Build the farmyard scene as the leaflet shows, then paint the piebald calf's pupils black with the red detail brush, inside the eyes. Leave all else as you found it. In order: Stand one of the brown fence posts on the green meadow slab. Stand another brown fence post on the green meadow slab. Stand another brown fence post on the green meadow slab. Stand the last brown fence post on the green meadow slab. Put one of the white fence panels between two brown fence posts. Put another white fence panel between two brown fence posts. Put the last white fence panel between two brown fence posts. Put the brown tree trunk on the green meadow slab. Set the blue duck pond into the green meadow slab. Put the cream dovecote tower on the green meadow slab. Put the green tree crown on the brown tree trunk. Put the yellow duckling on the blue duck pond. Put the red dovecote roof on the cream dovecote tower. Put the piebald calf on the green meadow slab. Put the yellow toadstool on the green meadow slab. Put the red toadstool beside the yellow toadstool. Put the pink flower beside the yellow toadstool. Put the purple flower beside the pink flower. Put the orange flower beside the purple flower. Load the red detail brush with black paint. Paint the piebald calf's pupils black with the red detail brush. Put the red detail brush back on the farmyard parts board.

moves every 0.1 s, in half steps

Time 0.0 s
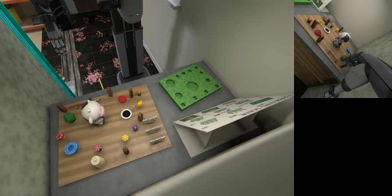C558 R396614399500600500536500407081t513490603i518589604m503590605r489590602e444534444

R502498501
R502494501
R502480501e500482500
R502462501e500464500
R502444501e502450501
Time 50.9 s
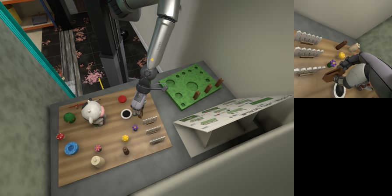C558 R495646323500600499448499414015t512525605i520552606m506554605r492535548e523546389

R540436517501476498500
R559440524501464498500
R576460529500458497500
R589480534498454499500
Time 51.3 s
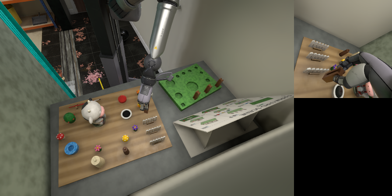C558 R504637326501600500465500406015t512525605i520552606m506553605r492536547e522537396

R597492537498454499500
R599498538500454500500
R599498538501454498500
R599498538500454497500e523508542
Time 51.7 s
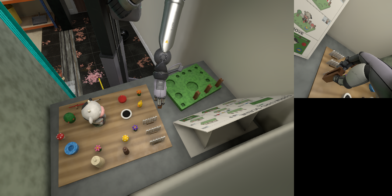C558 R521636332501600499493500400015t512525605i520552606m506553605r492536547e526537405

R599502538500454497500e525514541
R599506538498452499500
R596514539498452499500
R594522538500454497500
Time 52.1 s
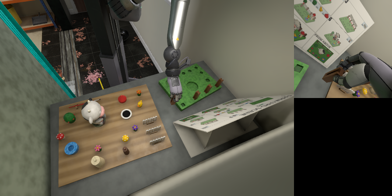C558 R539637338502600499521499402015t512525605i520552606m506553605r492536547e531540412

R589534534500456497500
R582544531500460497500
R561542525498468499500
R535526516t503514496
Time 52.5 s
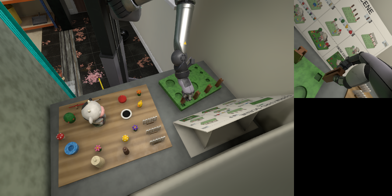C558 R553644343503600500544498410015t512525605i520552606m506553605r492536547e536548415

hold
hold
hold
R497512500501498498500
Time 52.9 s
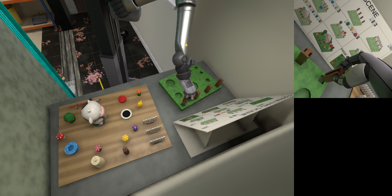C558 R555646344503600499547498412015t513525605i520552606m506553605r492536547e536549415

R496526499
R496532499
R497528500e512534501
R498522503e509528504
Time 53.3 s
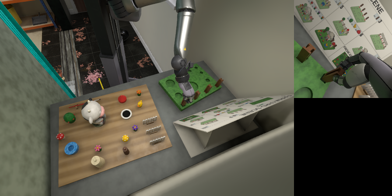C558 R555651344504600500548498412015t513525605i520552606m506553605r492536547e538554414

R498518503e508524503
R499518502e506520499
R499516502e506520499
R499512502
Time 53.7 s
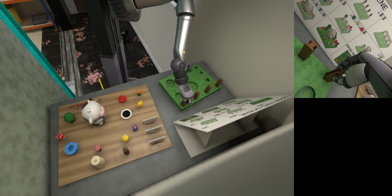C558 R555654344504600500548498412015t513525605i520552606m506553605r492536547e539558415

hold
hold
hold
Rt501507498i499496499m499497499
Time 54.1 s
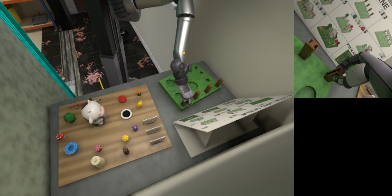C558 R555655344504600500548498412015t513525605i520552606m506553605r492536547e539559415

Rt500499500i500499500m500499500
Rt500499500i500502500m500502500
Rt500498500i500503500m500503500
Rt500497500i500504500m500504500
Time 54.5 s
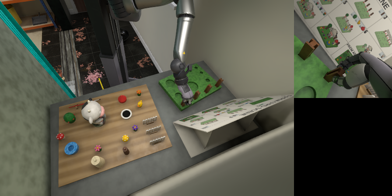C558 R555655344504600500548498412020t513522605i520555606m505556605r492536547e539559415

Rt500493500i500509500m500508500r500499502
Ri500508499m500506500r500499504
Rt500497500i500505499r500498505
Rr500499505
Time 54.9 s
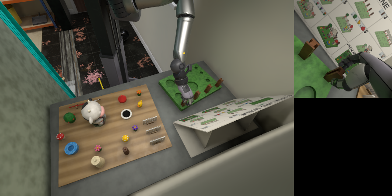C558 R555655344504600500548498412033t513516605i520563605m505562605r492534552e539559415

Rr500500504
Ri500499500r500500503
hold
hold
R486468495t500502500m500499500
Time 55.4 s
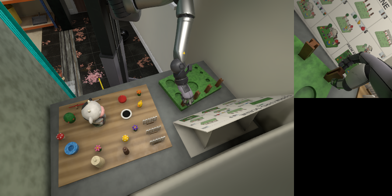C558 R555655344504600500548498412033t513517605i520562605m505562605r492534555e539559415

R468442486500502500500t500507499i499498500m500497500r500500499
R437448471502506501500t499504500i500497500m500497500r499500500
R413474460502510501500t500504500i500498500
R398494449500512503500t500507498i500496499m500496499r500500499e487504450
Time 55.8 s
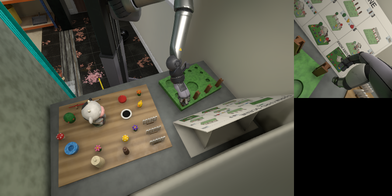C558 R546648339504600500545499411025t513521605i520559605m505559605r491534555e536552410

R393500446500512503500t500502500i500499500m500499500r501500500e487514448
R392500445500512503500t500498500i500499500
R391500446500512503500r500500501
R391500446499512502500
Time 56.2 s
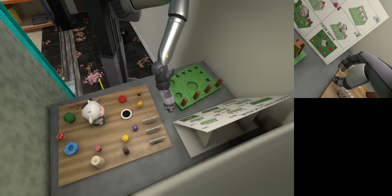C558 R527648330502600501539500408023t513522604i520558605m505558605r492534555e533554400

R392506447499510502500
R403520453499510502500
R419532462500508503500e476546442
R446526475499506502500e486536465
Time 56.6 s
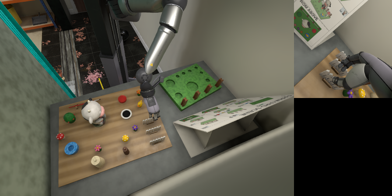C558 R510651321501600500533500406024t513522604i520558605m505558605r492534555e528558389

hold
hold
hold
R503524502499502502500
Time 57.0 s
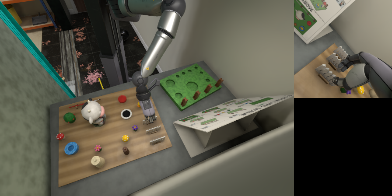C558 R507653319501600500532500405024t513522604i520558605m505558605r492534555e527561387

R503546502
R503552502
R500538503500502500500
R500520503
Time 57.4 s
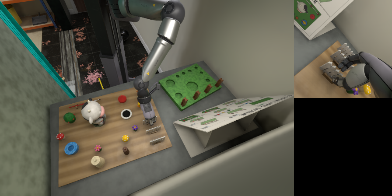C558 R507661319500600500531500405024t513522604i520558605m505558605r492534555e527567386

hold
hold
R499498502t500504500i500497500m500496500
Ri500496500m500495500
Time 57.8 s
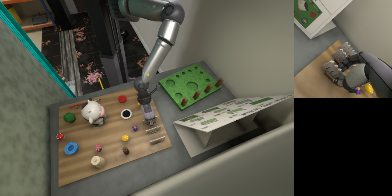C558 R507662319500600500530500405024t513522604i520558605m505558605r492534555e527568386

Rt500504500i500496500m500495500
Rt500503500i500496500m500495500
Rt500503500i500496500m500495500
Rt500503500i500496500m500495500
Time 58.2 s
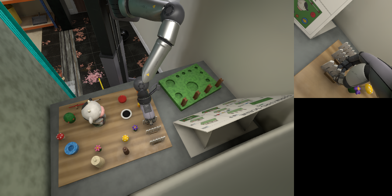C558 R507662319500600500530500405012t513527604i520552605m505550605r492534555e527568386

Rt500503500i500496500m500495500
Rt500504500i500496500m500495500
Ri500495500m500495500
Rt499499500i500495500m500499500
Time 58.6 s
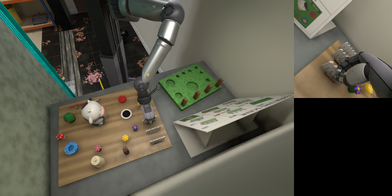C558 R507662319500600500530500405004t513530605i520547605m506546606r492534555e527568386

Ri500495500
Rt500506498i499499499m499497498
Rt501512496i499498498m499494497r500500498
Rt502516495i499497498m499493497
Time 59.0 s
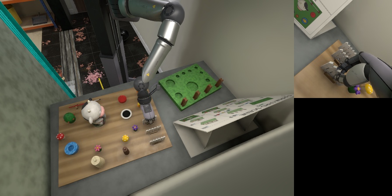C558 R507662319500600500530500405003t513529604i520544605m505545605r492534555e527568386

Rt501513496r500500497
R500490503i499495498
R500478503m500492496r500500498
R500454503r500500498
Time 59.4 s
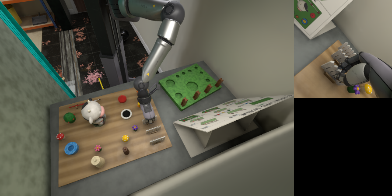C558 R507661319500600500530500405001t513531604i520545605m505545606r492534552e527566386

R499438502e500454513
R498448503r500500498
hold
Rr500501498
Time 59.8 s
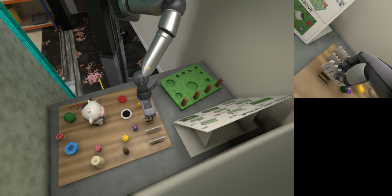C558 R507653320500600500530500405001t513531604i520545605m505544606r492534550e527560388

hold
hold
Rr500501499
hold
R504494505
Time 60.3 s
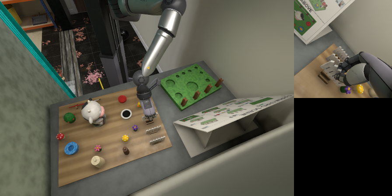C558 R507653319500600500530500405001t513531604i520545605m505544606r492536548e527560388

R521468523500498500500
R539442544499496502500
R562434571499494502500
R576440589499492502500
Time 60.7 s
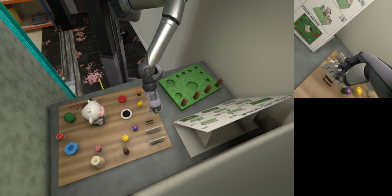C558 R515644327500600499533499406001t513531604i520545605m505544606r492536548e530553396

R586450596500492500500e523446609
R590456597500490500500e517450612
R594464595500490500500e507456608
R599472591500490500500e501462600
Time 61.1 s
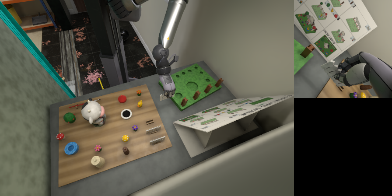C558 R531637344500600499538499408001t513531604i520545605m505544606r492536548e534544415

R606482586500490503500e496472586
R613490579500490503500e492476568
R620496569500492500500
R625498563500492500500
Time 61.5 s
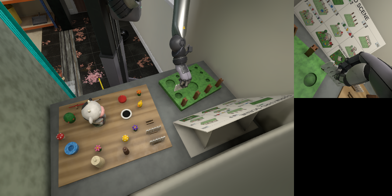C558 R551636357499600499543499410001t513531604i520545605m505544606r492536548e533539428

R629498554500492500500
R631496548500490500500
R631496545498490499500
R632496543498490499500
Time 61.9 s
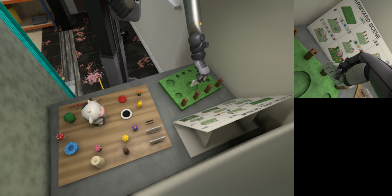C558 R574636365498600498548499412001t513531604i520545605m505544606r492536548e531537425

R632496543500492500500
R632498541500492500500
R623510532500492500500
R610518527500492500500
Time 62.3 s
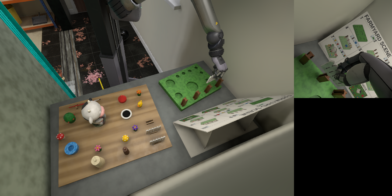C558 R597637371497600498552500415001t513531604i520545605m505544606r492536548e533542417

R572516516
hold
hold
hold
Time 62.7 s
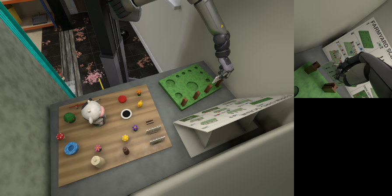C558 R604638372497600498553500415001t513531604i520545605m505544606r492536548e536549414

hold
hold
R500508503500500497500e502506497
R499516504500498497500
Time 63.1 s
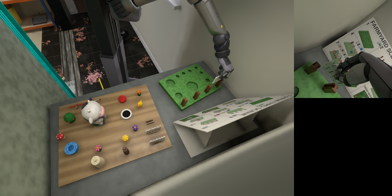C558 R604639372498600498554499416001t513531604i520545605m505544606r492536548e536549414

R499522504
R498520503
R499518502
R499518502
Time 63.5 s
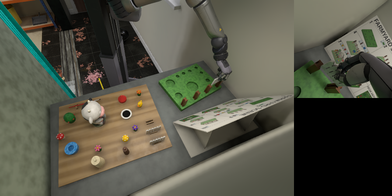C558 R604643372499600498554499416001t513531604i520545605m505544606r492536548e537551414

R499528502
R498540503
R498548503
R498550503
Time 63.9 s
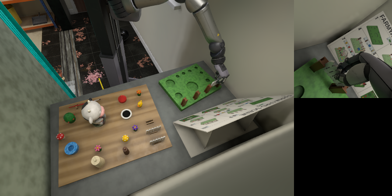C558 R604650372499600498554499416001t513531604i520545605m505544606r492536548e539556414

R499546502
R499538502
R499528502
R498518503t502511496m499492495r500501499
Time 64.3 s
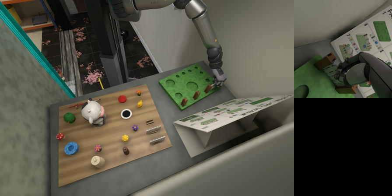C558 R604657372499600498554499416001t513531604i520545605m505544606r492536548e540562415

hold
hold
hold
Rm500493496
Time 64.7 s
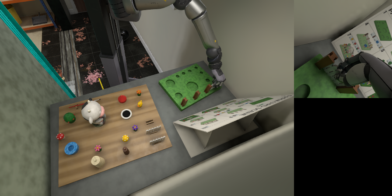C558 R604658372499600498554499416001t513531604i520545605m504544605r492537547e540563415

Rt500505499i499498500m500497499
Rt500499500i500501500m500501500
Rt500498500i500502500m500502500
R499500502t500497500i500503500m500503500
Rt500496500i500504500m500504500
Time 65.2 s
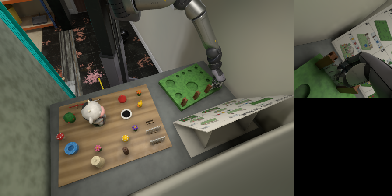C558 R604658372499600498554499416006t513529604i520547605m504546605r492537547e540564415

Rt500495500i500507500m500508500r500499503
Ri500506500r500499504
Rm501505500r500499504
Ri500502500r500499504
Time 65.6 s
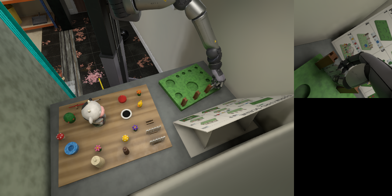C558 R604658372499600498554499416017t513524604i520554605m504553605r492536550e540564415

Rr500499504
Rr500499504
hold
hold
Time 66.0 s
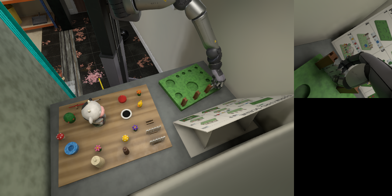C558 R604658372499600498554499416019t513524604i520555605m505555605r492534555e540564415

R489458494500502500500t500497500i500503500m500503500
R475424484
R445414464500504500500
R419432448500508500500
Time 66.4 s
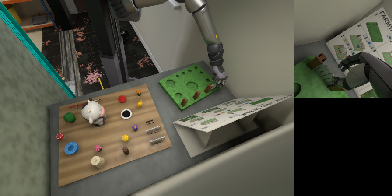C558 R600649369499600498553499415024t513521604i520558605m505557605r492534555e538554415

R403458433500508500500
R396478428500508500500
R393490426500508500500
R393494426500510500500
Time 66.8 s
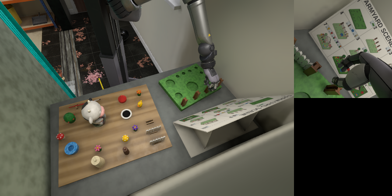C558 R583644357499600498549499413024t513521604i520558605m505558605r492534555e535546414

R392496425501510498500
R392498425501510498500e498502486
R392498425500508500500
R393498426500508500500
